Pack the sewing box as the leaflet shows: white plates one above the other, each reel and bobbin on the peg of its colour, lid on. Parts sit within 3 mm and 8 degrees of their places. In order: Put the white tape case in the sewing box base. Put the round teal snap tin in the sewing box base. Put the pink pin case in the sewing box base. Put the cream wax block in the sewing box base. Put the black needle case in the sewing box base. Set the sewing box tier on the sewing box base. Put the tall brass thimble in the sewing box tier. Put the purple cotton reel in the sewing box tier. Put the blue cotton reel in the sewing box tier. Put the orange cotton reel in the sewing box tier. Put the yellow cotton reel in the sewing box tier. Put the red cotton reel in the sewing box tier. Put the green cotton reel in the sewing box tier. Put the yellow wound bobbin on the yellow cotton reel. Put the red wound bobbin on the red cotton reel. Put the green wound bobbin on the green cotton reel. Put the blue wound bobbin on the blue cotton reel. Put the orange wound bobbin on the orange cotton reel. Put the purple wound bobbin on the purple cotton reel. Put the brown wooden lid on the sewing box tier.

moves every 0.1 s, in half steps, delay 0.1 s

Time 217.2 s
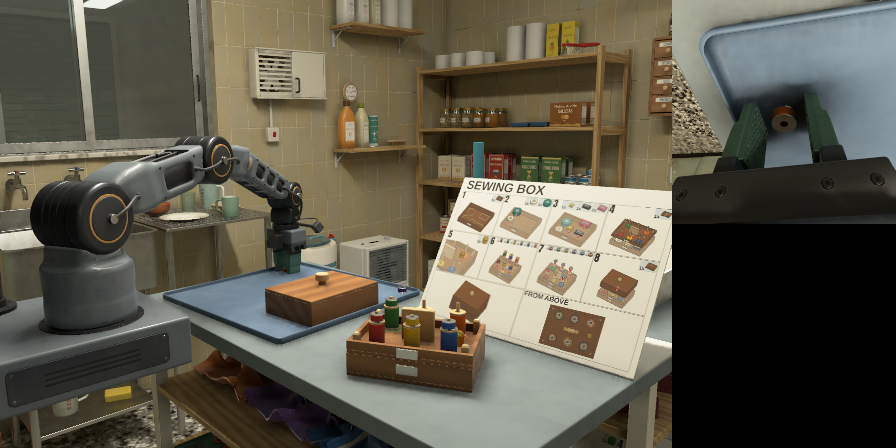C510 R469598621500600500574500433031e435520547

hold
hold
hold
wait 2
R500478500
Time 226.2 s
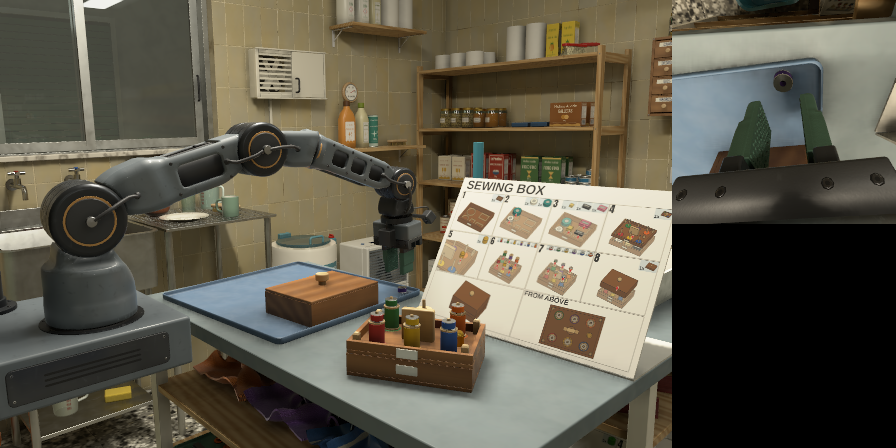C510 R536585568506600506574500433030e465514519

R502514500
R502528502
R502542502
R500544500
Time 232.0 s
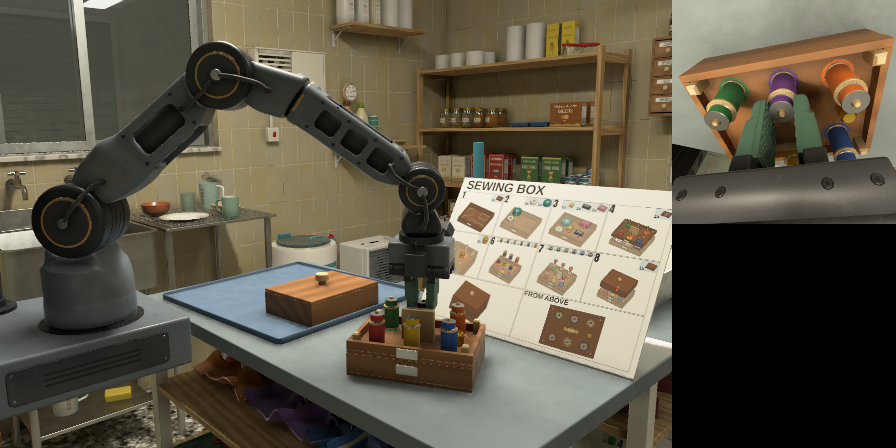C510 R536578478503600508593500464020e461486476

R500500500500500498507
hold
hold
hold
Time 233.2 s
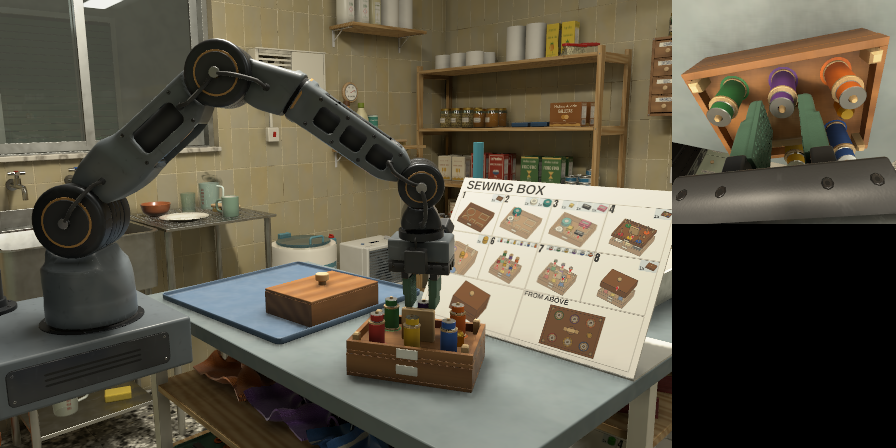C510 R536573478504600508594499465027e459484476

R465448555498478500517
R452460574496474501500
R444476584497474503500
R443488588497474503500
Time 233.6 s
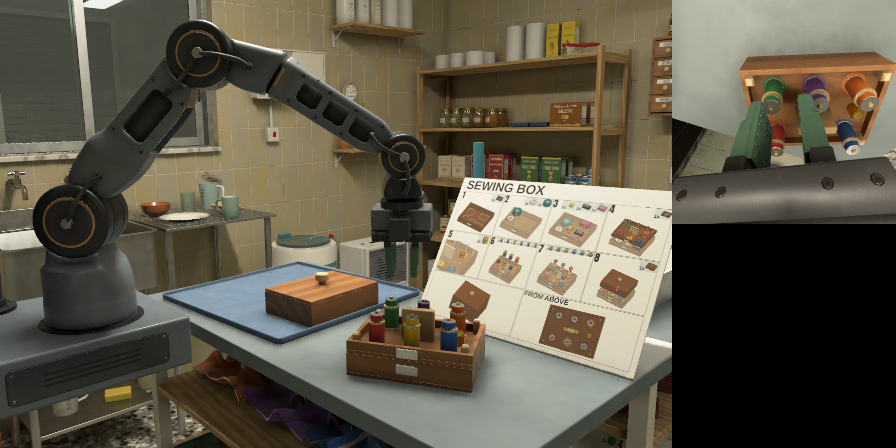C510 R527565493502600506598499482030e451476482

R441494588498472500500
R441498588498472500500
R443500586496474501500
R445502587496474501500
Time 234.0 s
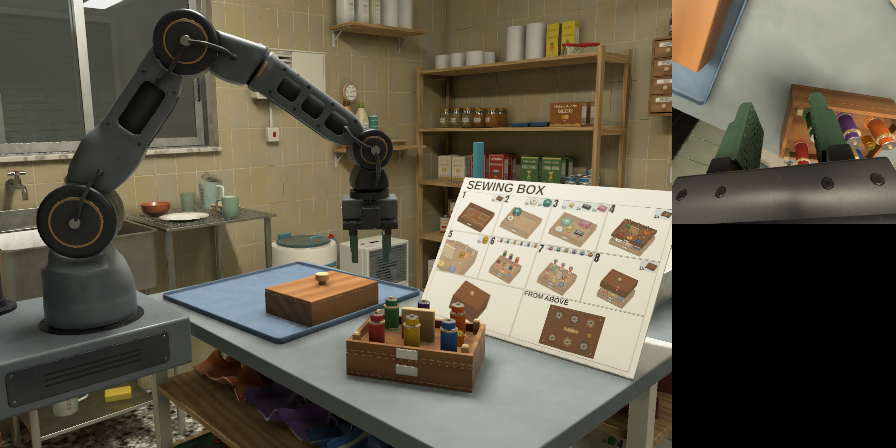C510 R514564512501600504600499502044e443471490

R443504588498474500500
R443508586498474500500
R443512586498474500500
R448524583498474500500
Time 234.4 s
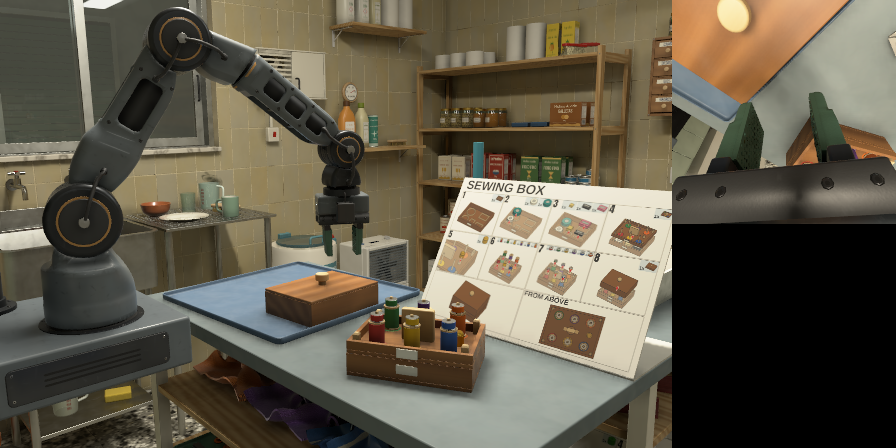C510 R502566530500600502598499522044e438470497

R452536574498474500500
R466544550498478500500
R482544528500484500500
R492528512
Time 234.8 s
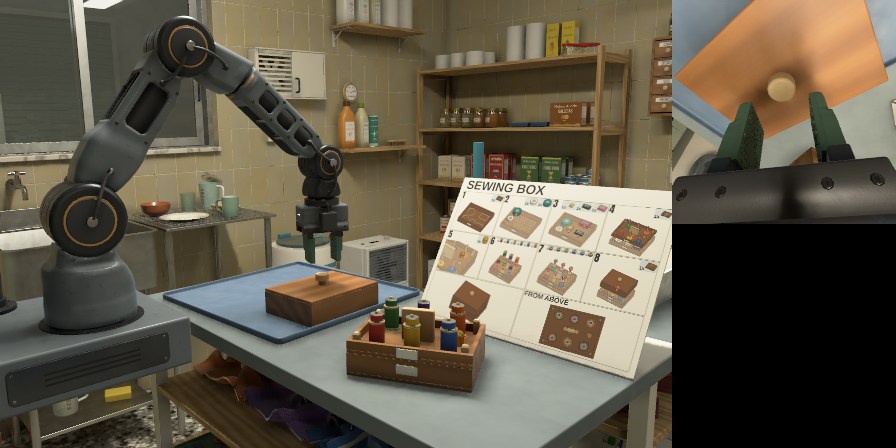C510 R494574542500600500593500537044e439473503

R498510502
R500500500500500500500
hold
R500502500
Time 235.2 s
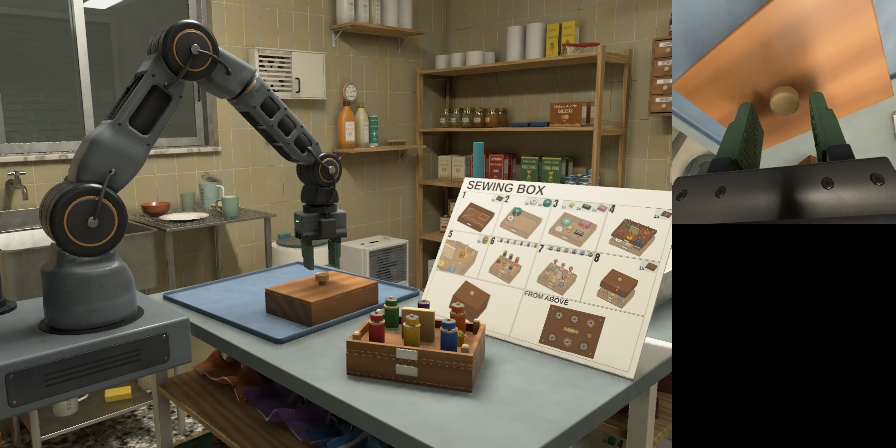C510 R494576542500600500593500538044e439473504

R502512500
R502524500
R502526500
R500524498
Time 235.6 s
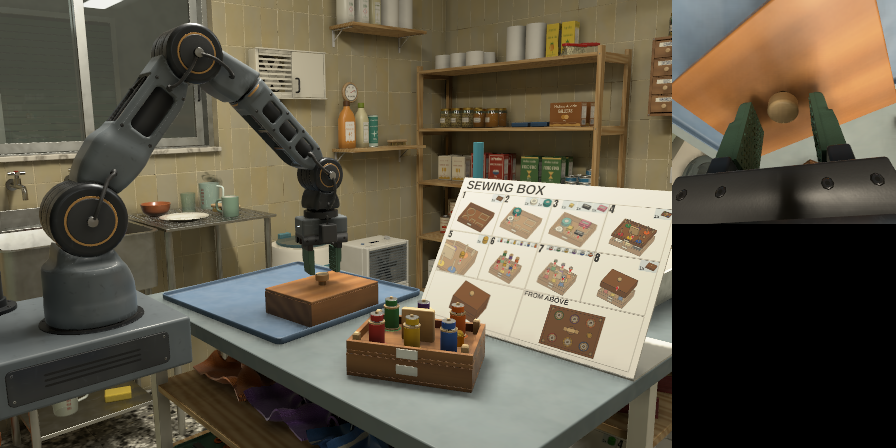C510 R494580542500600500593500538044e441475505

R500524498
R500524500
hold
R500504500
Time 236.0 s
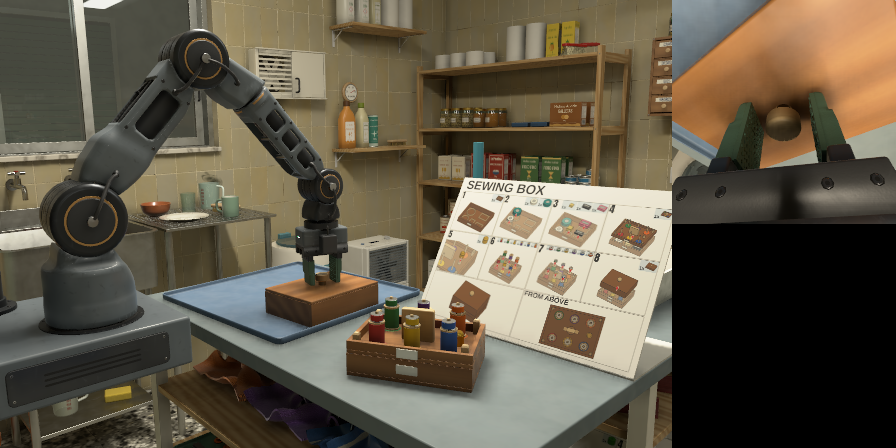C510 R494584542500600500593500538044e443477506

hold
R500500500500498500460
R500500500500498500460
R500500500500500500460
hold
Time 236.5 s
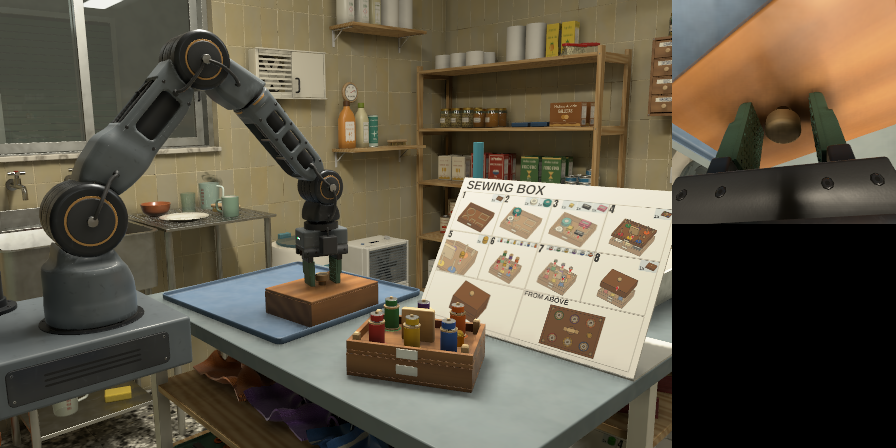C510 R494584542500600500592500539040e443477506

R500500500500500500465
hold
hold
hold
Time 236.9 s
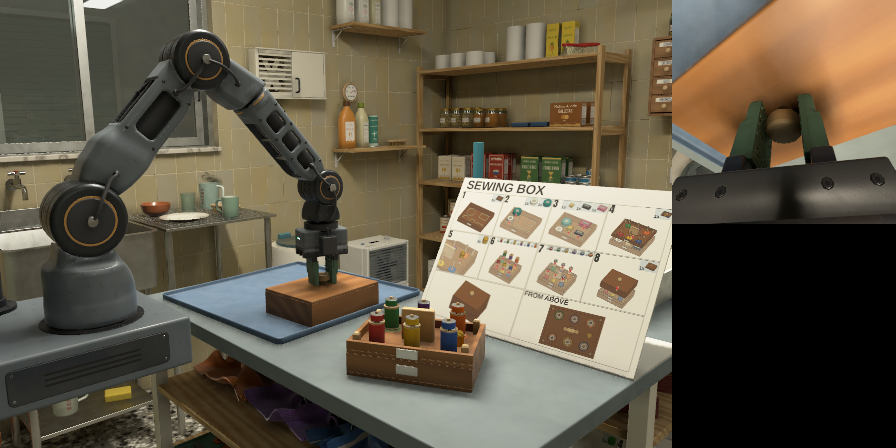C510 R494584542500600500592500538027e443477506

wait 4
R500478500500504500500
R502452498500508500500
R506422491500518500500
R512408481500530500500
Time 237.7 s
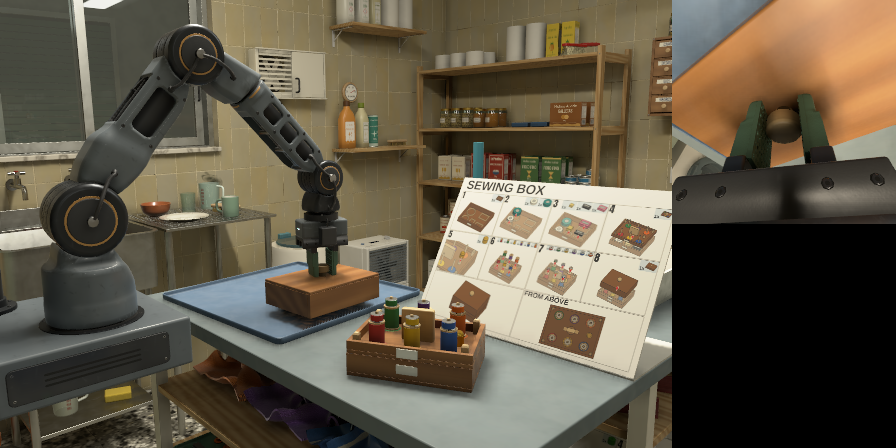C510 R494575541500600500595500532027e439473503

R521406465500536500500
R529414447500536500500
R540432428500536500500
R546450419500534500500
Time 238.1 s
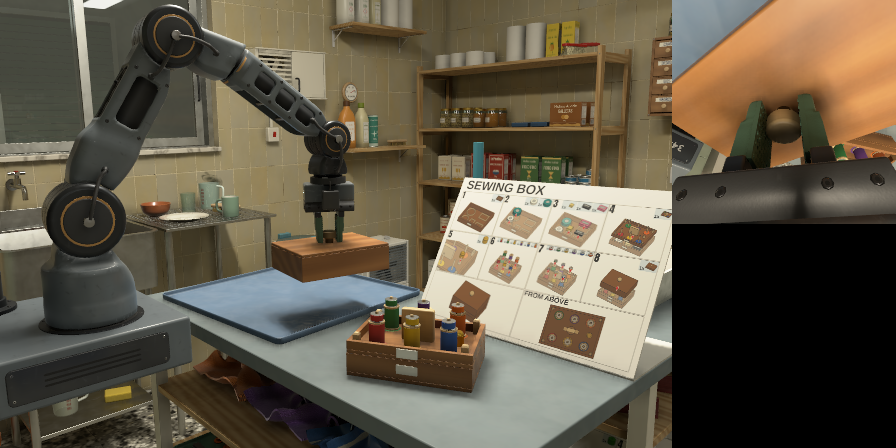C510 R500557531500600500600500506027e434468495

R549470412500534500500
R550482409498536500500
R553490405498536500500
R552496407500534500500
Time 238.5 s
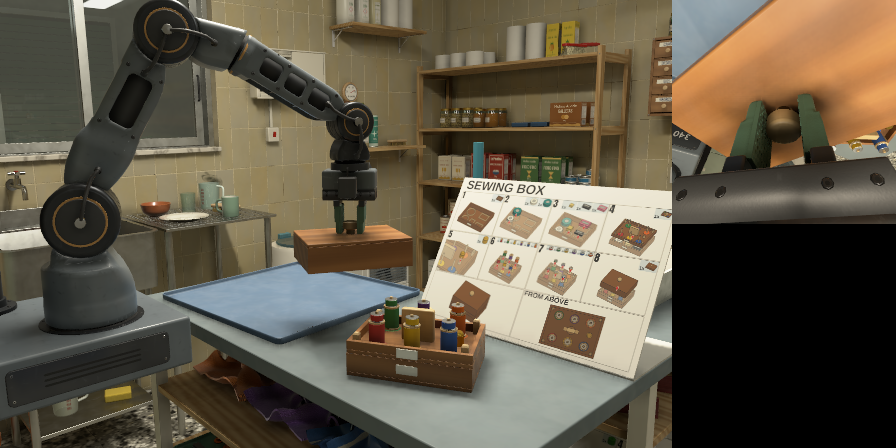C510 R511552511499600500598501479027e437468489

R552500407500534498500
R551500405498536498500
R551500405498536500500
R552500407500536500500
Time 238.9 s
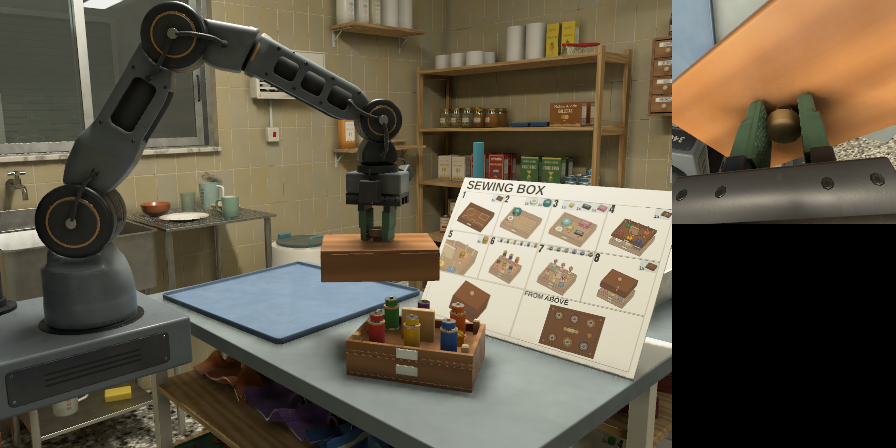C510 R522552491499600500589501454027e444471482

R552506407500534498500
R549514414500532498500
R537526435500528500500
R522534460500522500500
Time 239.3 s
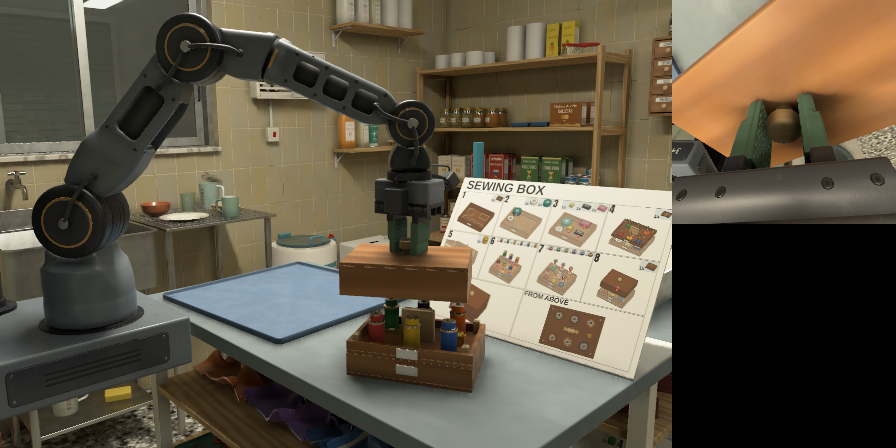C510 R532556473499600501576501435027e453477476

R511524483
R503506495
hold
hold
R500506500
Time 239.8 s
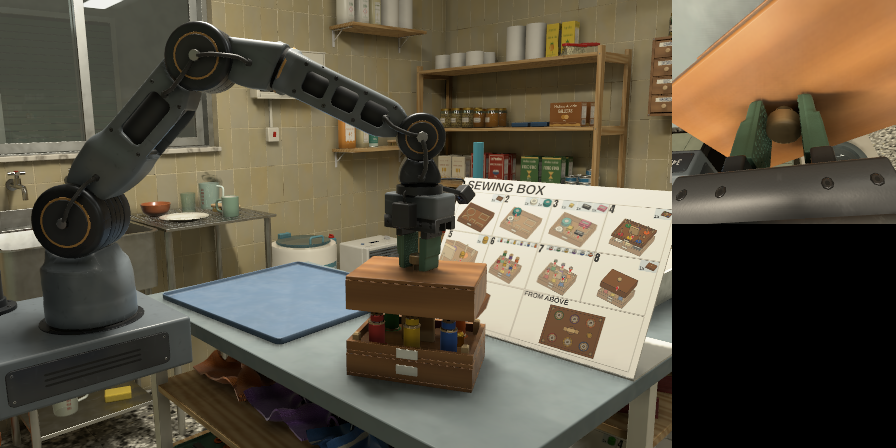C510 R534559471500600500573500431027e454479475

R498512500498502500500
R498524500
R500534500500500500500
R500536500
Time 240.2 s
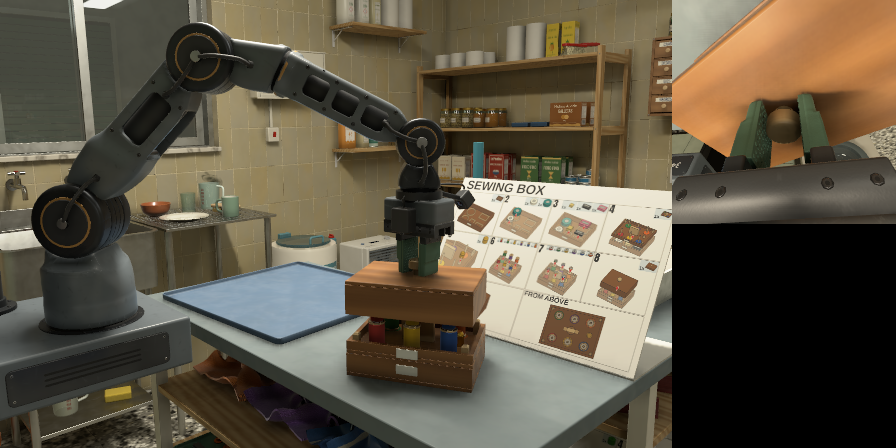C510 R533563471500600500572500431027e456480475

R500532500
R498522500
R500514500
R500508500
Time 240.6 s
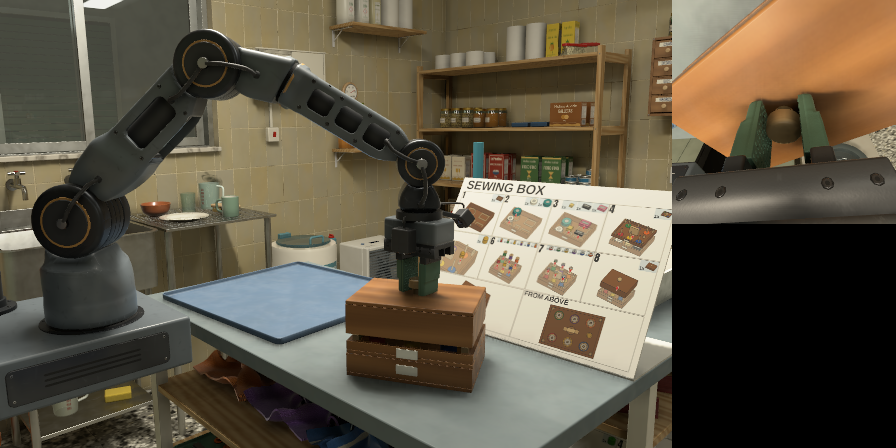C510 R533569471500600500572500431027e458482475

R500506500
R500506500
R500506500
hold
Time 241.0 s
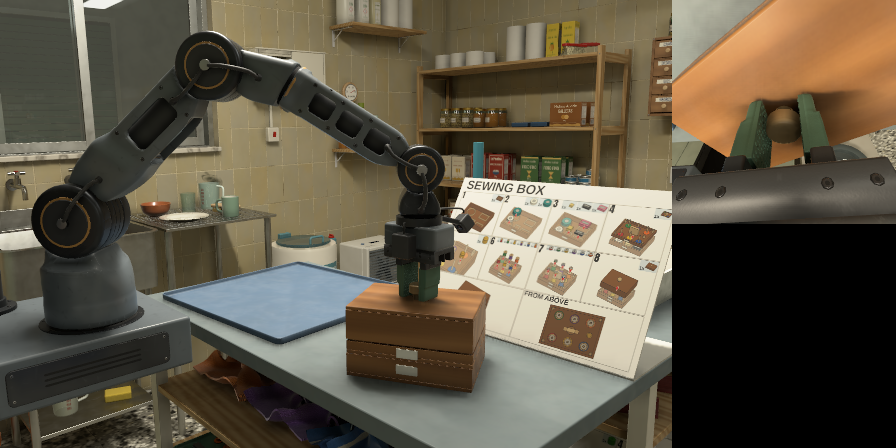C510 R534571471500600500572500431027e458483475

hold
R498502500500500500510
R498502500500500500507
hold
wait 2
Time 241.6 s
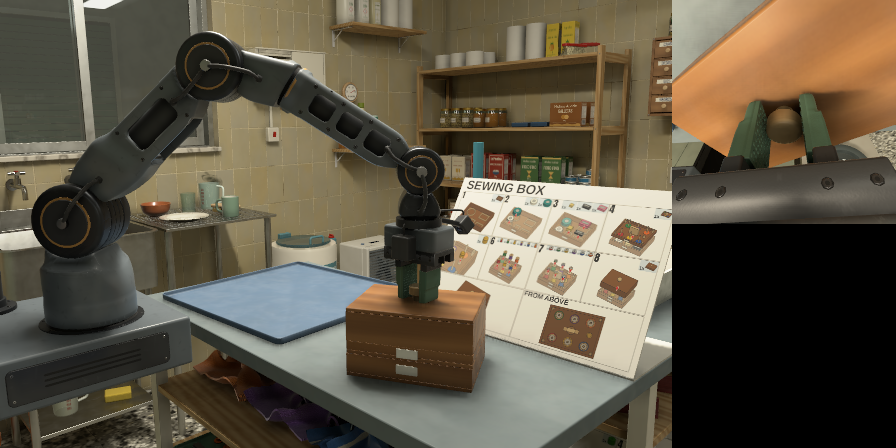C510 R533571471500600500572500431037e458482475

hold
hold
hold
R500482500
R500462500
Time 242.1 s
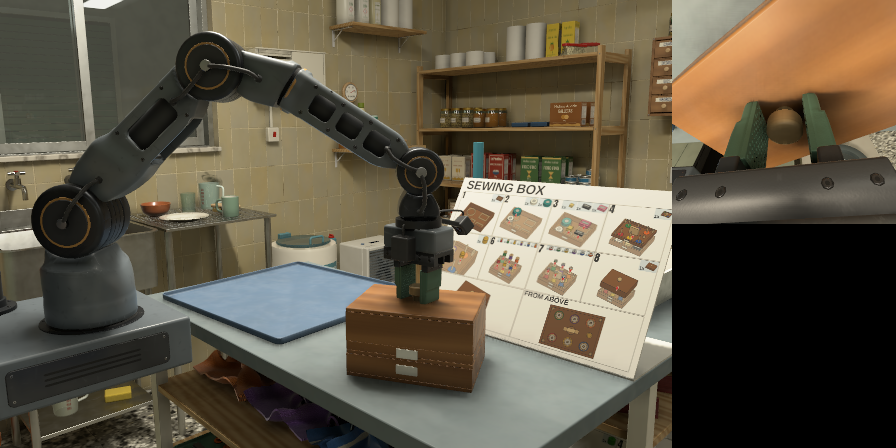C510 R533570471500600500572500431034e458482475

R498438500
R496422501500500500526
R485416499
R471418500
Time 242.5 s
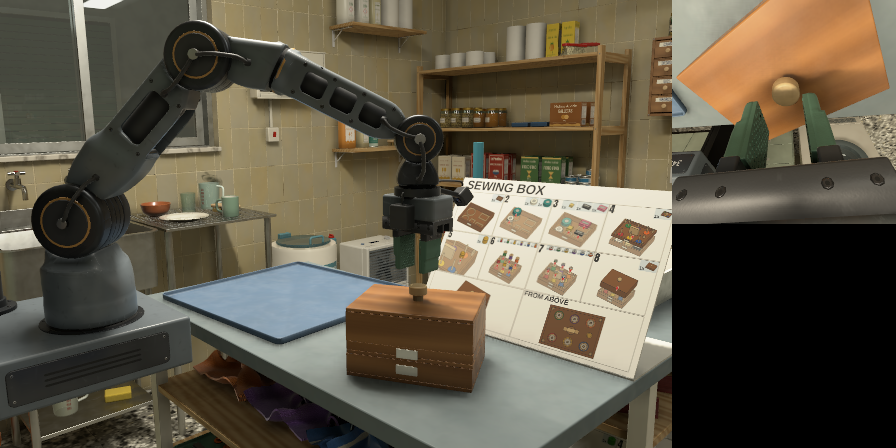C510 R532555471500600500572500431036e452477475

R449442499
R430468499
R432488498
R449496501500500500500
